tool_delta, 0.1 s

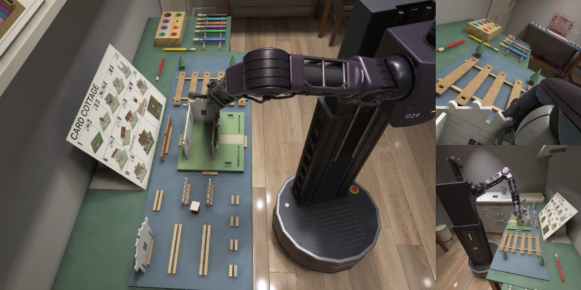R -66 752 752, -27 95 14, 13 -11 99, 0, tips 12 33 104, 21 43 105, 5 44 105, -8 35 47, -18 35 43. Base. Camera 877, -4 80 60, 100 5 0

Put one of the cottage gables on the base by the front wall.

R500500500t500498500i500502500m500502500r500500500l501499501 B500500500
